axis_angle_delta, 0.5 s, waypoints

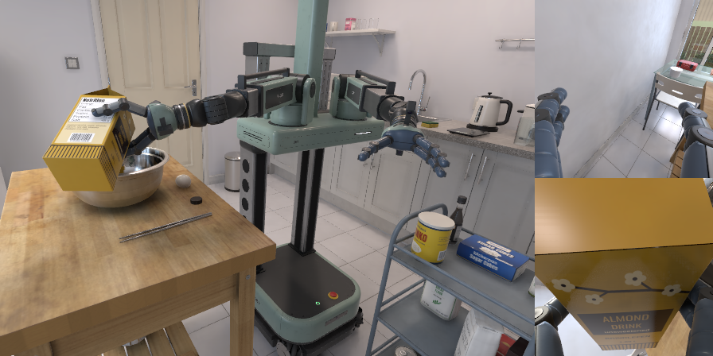R 230 -811 221, -16 -97 -18, -38 22 -90, 88, tips 0 -52 146, 12 52 147, -12 53 147. L 642 -339 208, 56 -79 -23, -81 -58 0, 126, tips 0 75 146, 12 -74 146, -12 -74 147. Camera 985 -902 386, -77 53 -36, 55 83 5

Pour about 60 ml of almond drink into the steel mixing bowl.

right position: -0.1 0.1 0.3; rotation: -0.67 -0.74 -0.03 0.5; gripper: 7.3; thumb: 0.0 3.4 -0.5; index: 0.0 -3.0 -0.3; middle: 0.0 -3.1 -0.3
left position: 0.0 0.1 0.0; thumb: 0.0 0.1 0.0; index: 0.0 0.0 0.0; middle: 0.0 0.0 0.0
